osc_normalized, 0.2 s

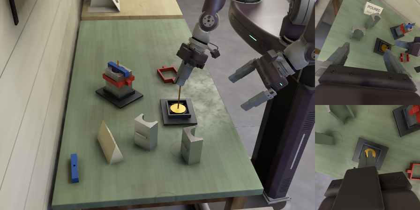R 387 53 141, 43 16 -89, 34 -94 0, 4. L 280 273 230, 68 -22 -70, -2 -96 28, 94. Base. Camera 717 987 767, -21 -78 -60, -97 24 3

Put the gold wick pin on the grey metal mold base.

[0.000, 0.004, -0.006, 0.010, 0.000, 0.000, 0.99, 0.000, 0.000, 0.000, 0.000, 0.000, 0.000, -1.00, 0.000, 0.000, 0.000]
